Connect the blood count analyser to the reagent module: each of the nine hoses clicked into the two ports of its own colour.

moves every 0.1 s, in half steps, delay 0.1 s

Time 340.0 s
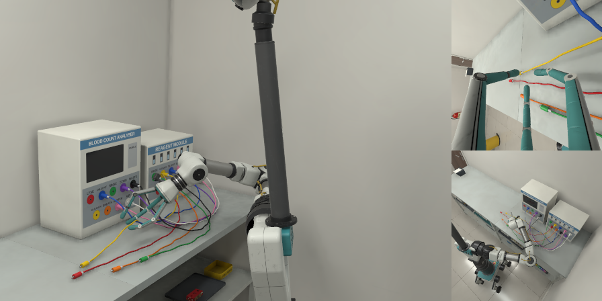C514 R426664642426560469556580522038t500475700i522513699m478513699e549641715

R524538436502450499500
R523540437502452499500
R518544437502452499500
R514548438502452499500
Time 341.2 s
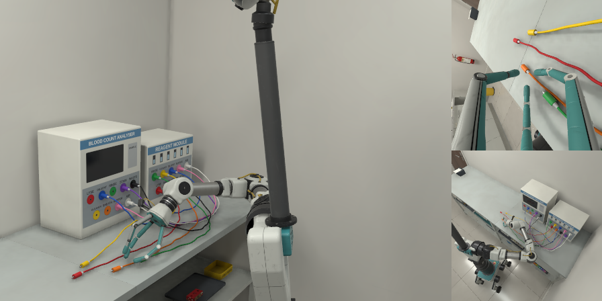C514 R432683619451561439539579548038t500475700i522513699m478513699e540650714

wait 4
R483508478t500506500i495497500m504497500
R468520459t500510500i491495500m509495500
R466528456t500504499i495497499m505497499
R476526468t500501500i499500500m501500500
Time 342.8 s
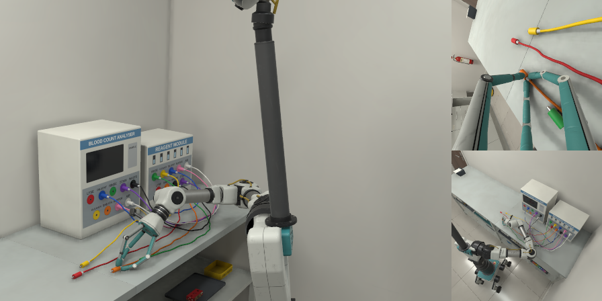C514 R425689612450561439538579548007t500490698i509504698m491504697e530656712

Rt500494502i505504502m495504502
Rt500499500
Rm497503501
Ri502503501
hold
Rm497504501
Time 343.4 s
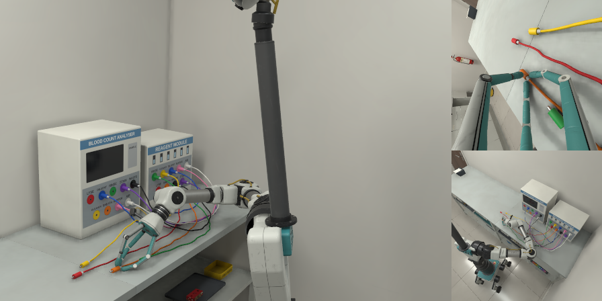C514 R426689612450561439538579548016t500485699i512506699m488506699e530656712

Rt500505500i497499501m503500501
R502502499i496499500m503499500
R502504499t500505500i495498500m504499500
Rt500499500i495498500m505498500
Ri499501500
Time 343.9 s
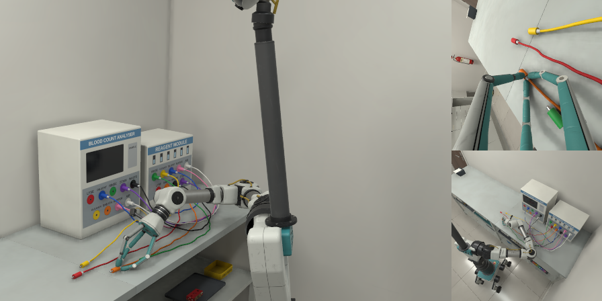C514 R426689613450561439538579548008t500488700i509504700m491504699e530656712

Rt500504499i497500499m502500499
Rt500509498i491497497m507498497
Rt500512496i486494494m512495494
Rt500512496i485493494m514494495
R502498496t500512496m513494495
R502496496t500507498i491496497m508497497
R502492496t500508498m509496497
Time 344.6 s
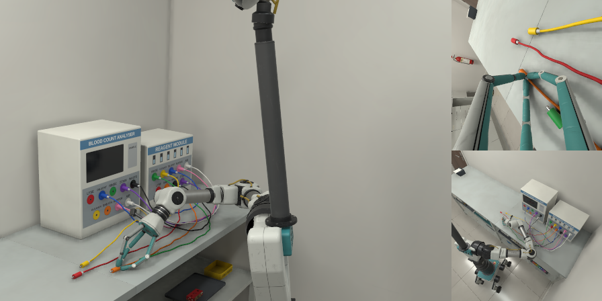C514 R426689613450561439538579548005t500490699i508503699m492503699e530656712

R503482498t500509497i489495495m510496496
R506466501t500510496i487494494m512494495
R508454504t500510496i485492494m513493494
R509450506
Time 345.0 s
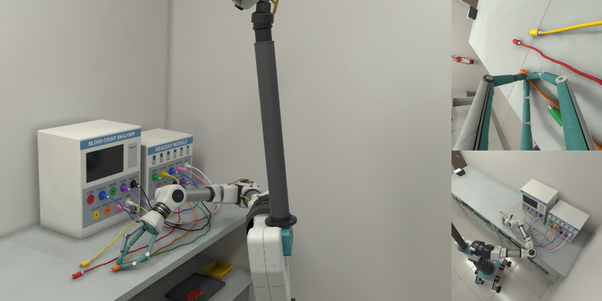C514 R426685613450561439538579548001t500495697i508503699m492503699e530655713

R509458506t500504499i489495496m510496496
R507472503t500502500i491497497m508498497
Rm509497497
Rt500504499i489495495m511496496
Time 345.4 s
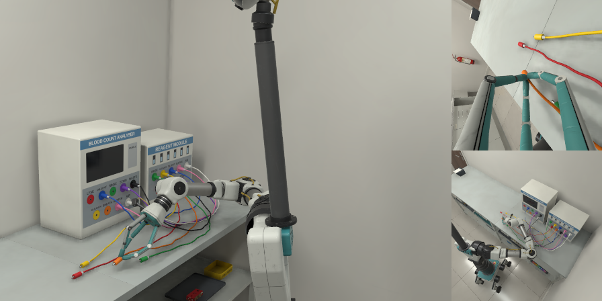C514 R427680614450561439538579548001t500495697i508502699m492502699e531653713

Rt500505498i487494494m512495495
R501498497t500506498i485494494m514494495
hold
Rt500502499i491498497m509497497
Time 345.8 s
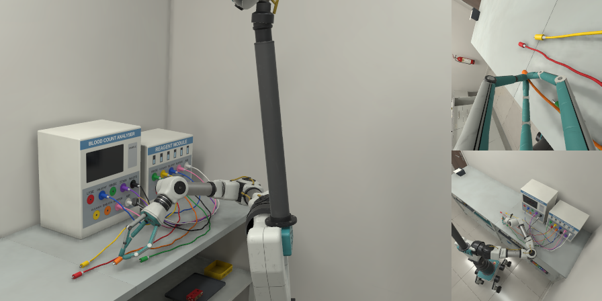C514 R427680614450561439538579548000t500496697i507501699m493502699e531653713

Ri491497497
R501500497t500503499i489496496m510497496
Rt500505499i487495496m512496496
Rt500506498i486494494m513495495
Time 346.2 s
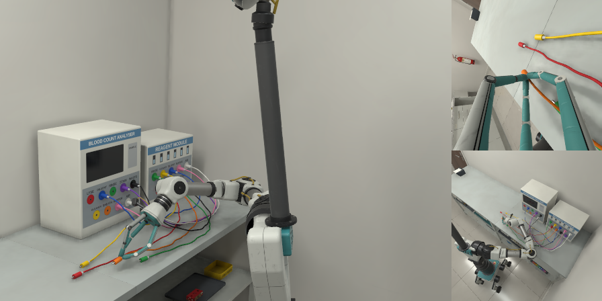C514 R427681614450561439538579548000t500496697i507502699m493502699e531653713

Rt500496502i500502500m500503501
Rt500500502
Ri499502500
Rt500504500i500501500
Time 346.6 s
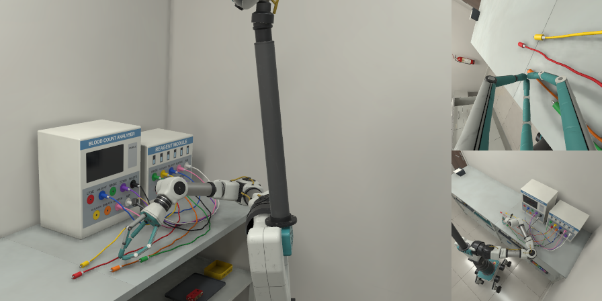C514 R427681614450561439538579548002t500495700i508504699m492505700e531653713

R501502494t500505500
R499514491500502500500t500502500
R499518491500504500500t500504499i494496498m506496498
R499514491t500508496i488493495m512492495
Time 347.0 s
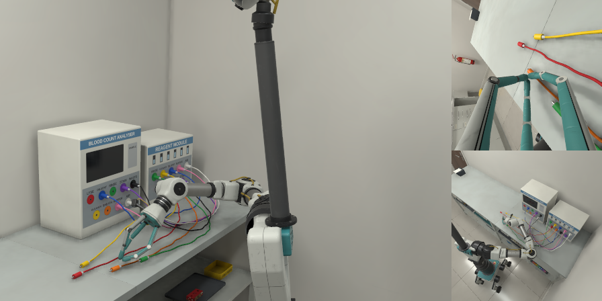C514 R427682614450561439539579547001t500498700i508505700m493505700e531654713

Ri488493495m512492495
Rt500504498i494496498m505496498
hold
Ri495496498
R506494506500502500500t500498499i499499499m500499499
R512492514t500487500i508505500m491504500
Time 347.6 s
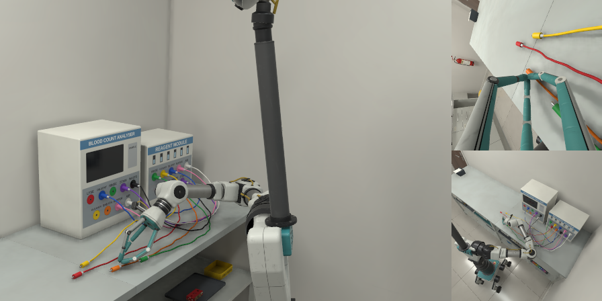C514 R427683613449561439539579547000t500497699i506504699m494505699e531654713

R516492520500504500500t500479500i515509500m485508500
R519494521500504500500t500482501i514508501m486508501
R516498516500504500500i508504500m492504500
R511500512t500498500
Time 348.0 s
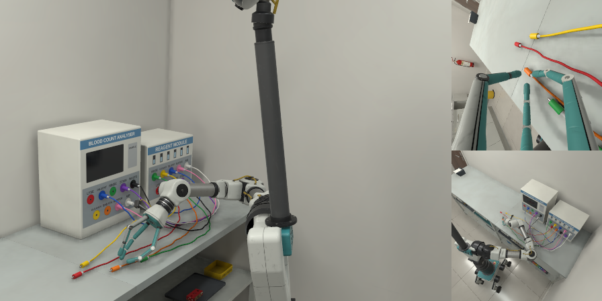C514 R429683617448561440540579546035t500475700i520512700m479512700e536651714

hold
R503498501
hold
hold
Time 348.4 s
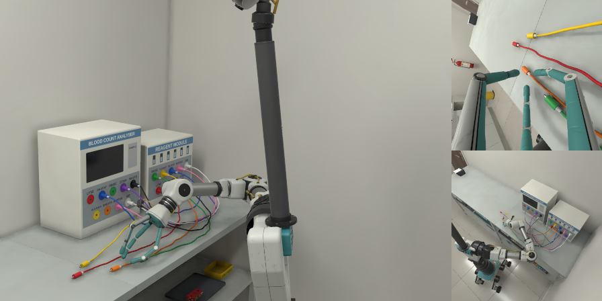C514 R430683618448561441541579546038t500475699i522513699m478512699e538651714

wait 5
R487510480502500499500t500505500i496498500m504498500
R473520467t500510500i491495500m509495500
R472528466t500503499i495497499m505497499
R481526475t500501500i500499500m501500500
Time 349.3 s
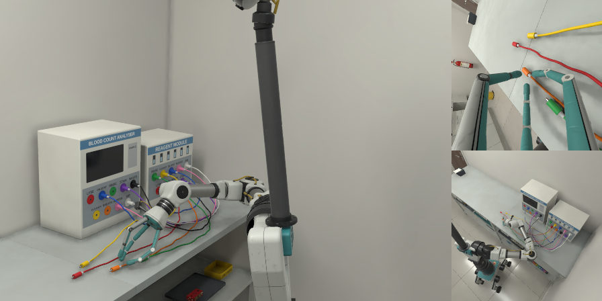C514 R426686615448562441541579546022t500482699i515509699m485509699e532654713

R494520487t500503500i498498500m502499500
R499514491t500505499i495497499m505497499
R497510492t500501500i499500500m501499500
R496504491t500501500i499500500m501500500
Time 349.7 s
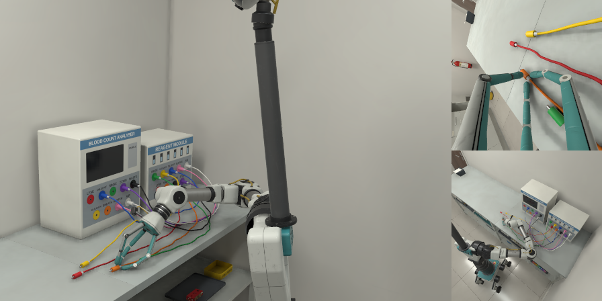C514 R425689613448562441541579546016t500485699i513507698m487507699e530656712

R496500491t500504499i495497498m505497498
R497500492t500509497i490495496m510495496
Rt500509497i488494496m511494496
R502498499m509495497
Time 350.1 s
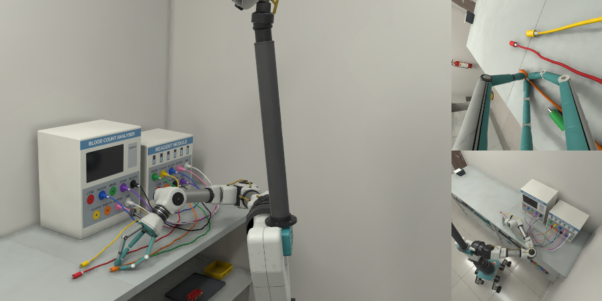C514 R424689613448562441541579546006t500490697i508504697m492504697e529656712

Ri492496498
Rt500504499i493497498m507497498
R503498498t500502500i496498499m504499499
Rt500500501i498500500m502500500
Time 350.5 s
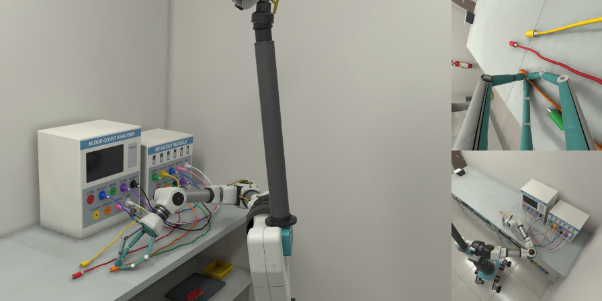C514 R425689613448562441541579546006t500491697i508504698m491504697e529656712

Rt500500501i499500500m501500500
Rt500500501i500501501m501501501
Rt500499500m500501500
Rt500501500i498500500m502500500
R501500497t500504499i494497498m506497498
R501502497
Rt500505499i493497498m507497498
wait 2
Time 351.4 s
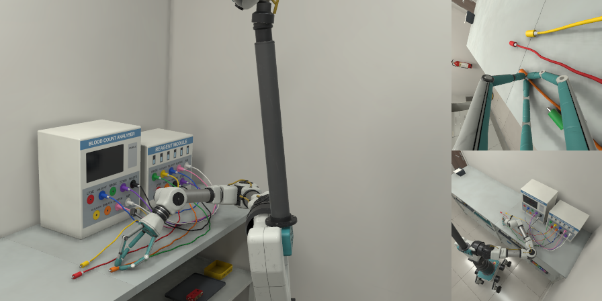C514 R425689613448562441541579546006t500490699i508504699m492503698e530656712

Rt500506499
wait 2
Rt500506498i492497497m507497498
R501500497
R501496497
R501490497
R503474498
R506458501
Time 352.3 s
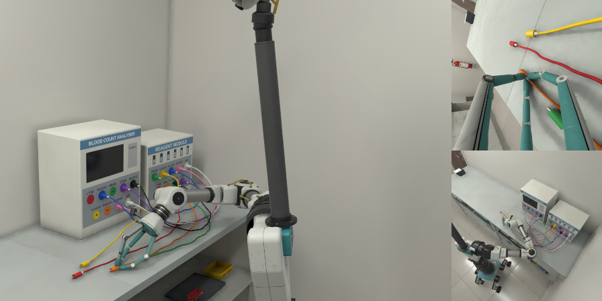C514 R425689613448562441541579546005t500491699i508504699m492504699e530656712

R509450503t500507498i491495497m509495497
R511452505t500507498i489495496m511495496
R509466503t500508497i488494495m512494495
Rt500506498m513494495
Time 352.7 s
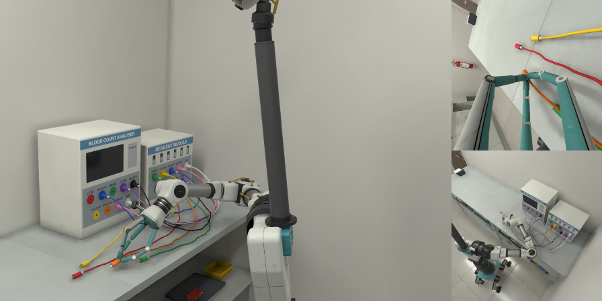C514 R426682614448562441541578546001t500496697i508503699m492503699e530654713

Rt500504499i489495496m512495496
Rt500502500i492497498m508497498
Ri492497497m508497497
Rt500504498i491496496m510496496
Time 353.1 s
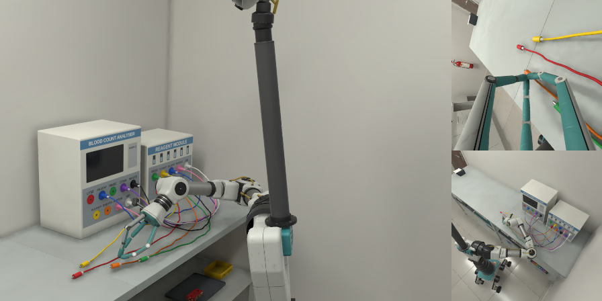C514 R426680614448562441541579546000t500496698i506502699m494502699e530653713

Rt500499502i499500501m502500501
R499506496t500501502i498500501m503499501
R497520495i497499500m504498500
R497520495t500501499m505498498
Rt500505498i492496497m509496496
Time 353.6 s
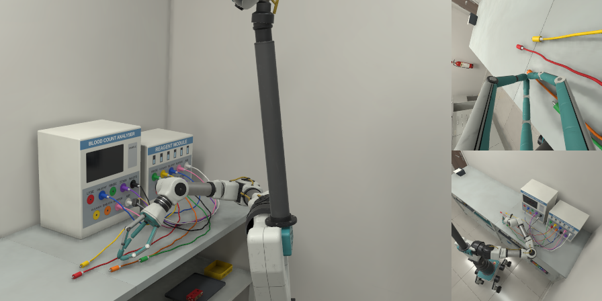C514 R426682614448562441541579546000t500496700i507503700m493503701e530654713

R499502496
Rm508496497
hold
R503496501t500503499i494497498m507496498
R509494506t500496500i501500499m500500499
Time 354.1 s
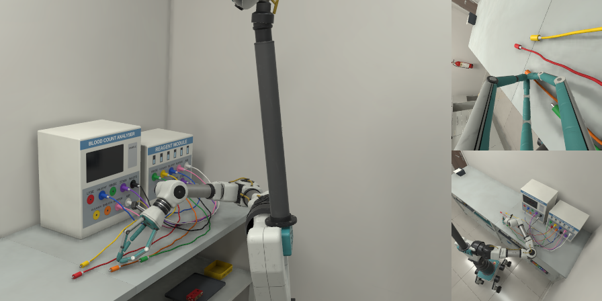C514 R425683614448562441541579546000t500496699i506503700m494503700e530654713

R514492514t500484500i511506499m489507499
R519492518500498500500t500480500i515509500m484509499
R519496518i513508500m486508500
R515498512
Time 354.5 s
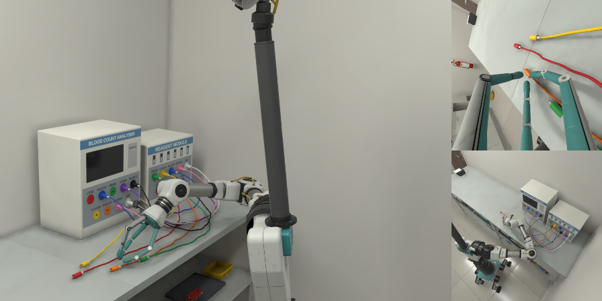C514 R427683617448562441541579546030t500478699i518510699m482510699e534652713

R509500506
R506498501
hold
hold
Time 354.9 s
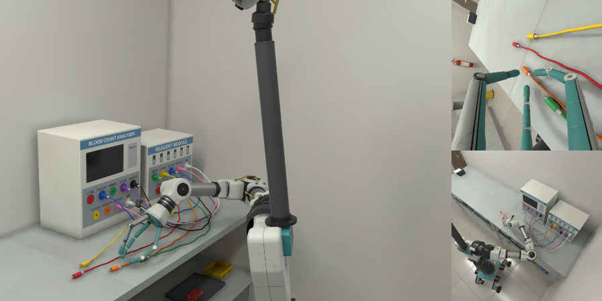C514 R429683618448562441541579547037t500475699i522512699m478513699e536652714

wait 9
R502496496
hold
hold
hold
R489510481t500504500i497499500m503498500
R477522465499502503500t500509500i492496500m508495500
R476530463t500502499i497498499m503498499
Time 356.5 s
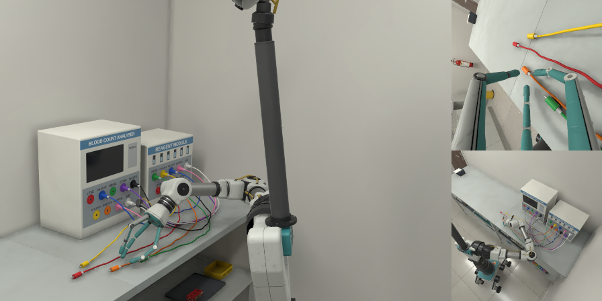C514 R428683617448562441541579547033t500478699i520512699m480511699e534653713

R482528473t500506498i492495498m509495497
R493520486t500504500i498499500m503499500
R499516491t500502501i499499501
R497510492t500497501i502501501m498501501
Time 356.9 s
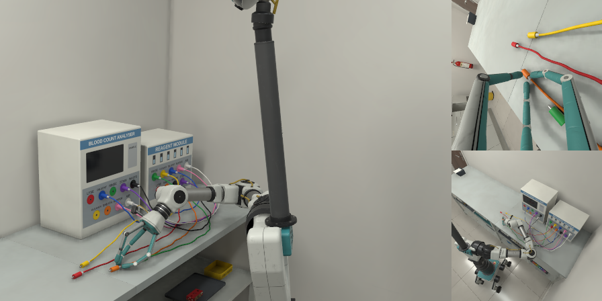C514 R425688613447561441540579546017t500484698i513508698m487507698e531656712

R496504491t500503499i494497499m505497499
R496500491t500508498i489494497m511494497
R494500492t500510497i487493496m513493496
R499498496t500498502i504503502m496503502
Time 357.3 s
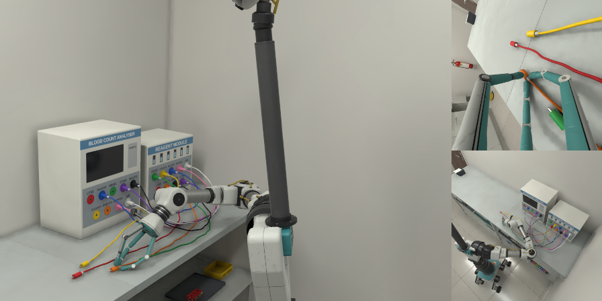C514 R424689612447561441540579546007t500489698i509504698m492504698e529657712

R503498498t500495502i505505502m494505502
R504498499t500495502i506505502m494505502
hold
Rt500501500m496504501
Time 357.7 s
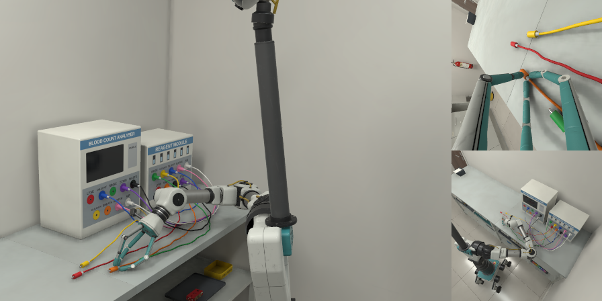C514 R424689612447561441540579546015t500485700i512506699m488506699e529657712

Rt500501500
Ri503504502
Rm497504502
R501502497t500506500i497499501m503500501
R499504496i495498500m504499500
Rt500506500i494498500m505498500
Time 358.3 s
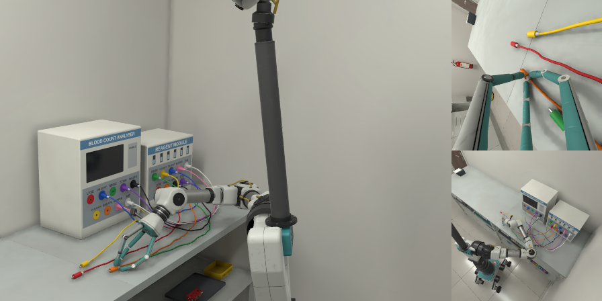C514 R424689612447561441540579546010t500489700i511505700m489505700e530657712

Rt500501500i494498500m505498500
Ri499500499m505498500
Rt500503499i497499499m502500499
Rt500508497i492496497m507497497
Rt500510497i488494496m509495496
hold
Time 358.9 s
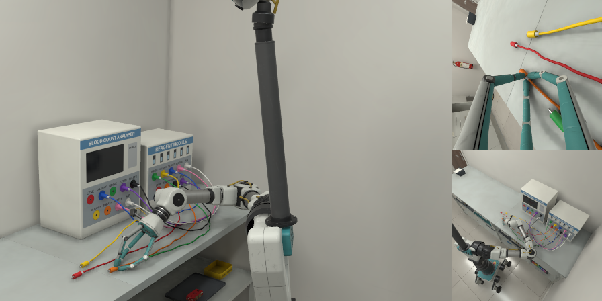C514 R424689612447561441540579546005t500490700i508504700m492504699e529657712

hold
hold
R502500496
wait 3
R501498497
R499494496
R501488497
R504474499
R507460503t500509497i489494495m510495496
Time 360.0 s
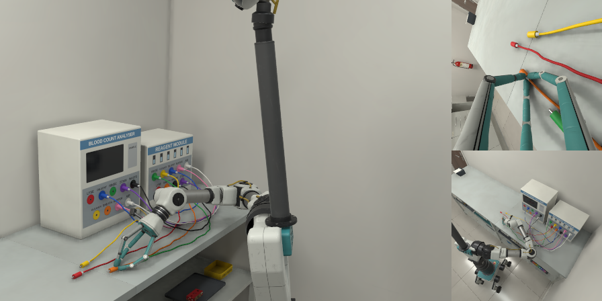C514 R424688612447561441540579546005t500492699i508504700m492504699e529657712

R511452505i487493494m512494495
R512454507t500508497i489494495m510495496
R509466503
R506482501
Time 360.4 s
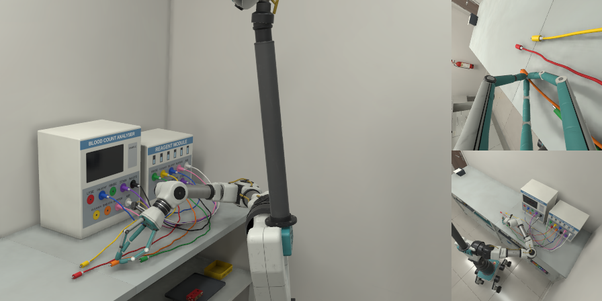C514 R425682614447561441540579546004t500493699i508505700m492504699e530654713

hold
hold
hold
R507486503500508500500
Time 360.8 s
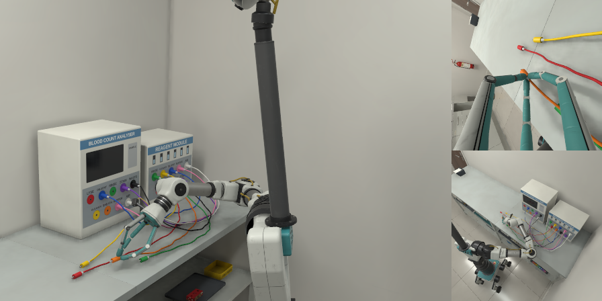C514 R426680614447561441540579546004t500493699i508505700m492504699e530654713

R512474511500516500500
R516456523500528500500
R518444534501538502500
R515438543499544503500
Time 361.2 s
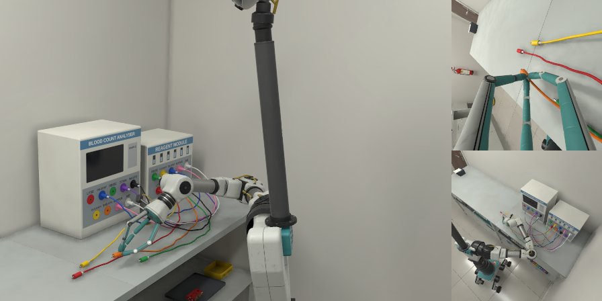C514 R427676617442561446544579542004t500493699i508505700m492504699e533652713

R512438550499548503500
R510440554499548503500
R506442556500548500500i488493495m511494496
R503444558500548500500t500508497i487492495m511494495
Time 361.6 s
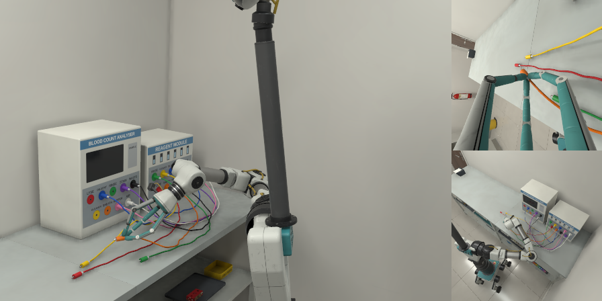C514 R428667626429560463553580529004t500493699i508505700m492504699e539645714

R502448561500548500500t500509497i486492494m512494495
R499452563499548503500i490494496
R497456564499548503500t500508497i489493495m511494495
R498464554499540503500t500502501i498498501m502499501
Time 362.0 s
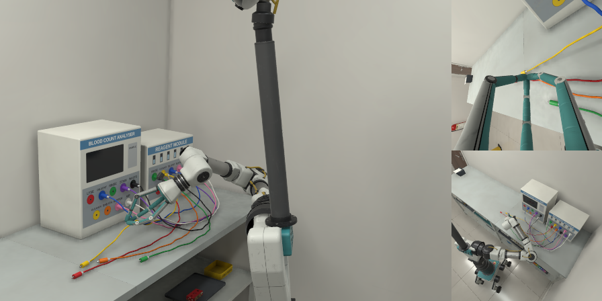C514 R427659638421559483558580513000t500495698i505503699m495503698e539643715

R499476534501526502500
Ri497498500m503498501
Rt500504499i494496498m506497498
R501498497500502500500t500505498i492495497m507496497
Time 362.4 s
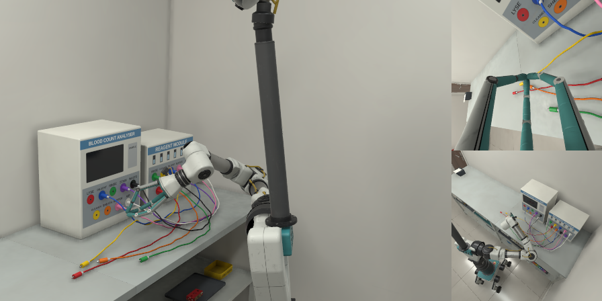C514 R427655645419559494558581505000t500495700i505503701m494503701e537642714

Rt500506498m507496497
Rm507496497
hold
R499496496500498500500t500504498i493496497m506497497
R496490493500492500500t500497499i501500498m499501498
R486488490500482500500t500486500i511506499m489506499
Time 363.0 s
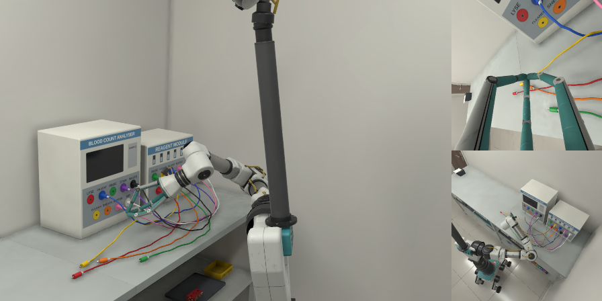C514 R427655645419559495558581505000t500495700i505503700m495503700e537642714

R473498485502470499500t500481501i516509500m484509500
R462512480502460499500i514508501
R454526478502454499500t500494500i507504500
R453534476500452500500
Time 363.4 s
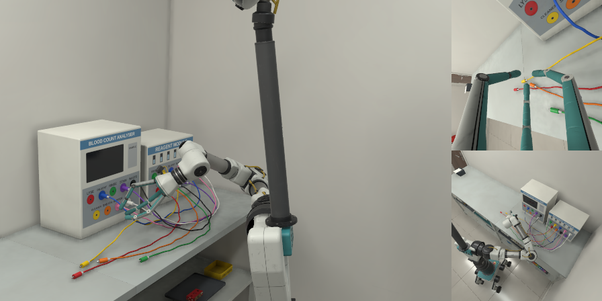C514 R422656642422560482558580515035t500476700i521512700m479512700e537644714

R453536476500452500500
R453538476500454500500
R453540476500454500500
R453540473500454500500
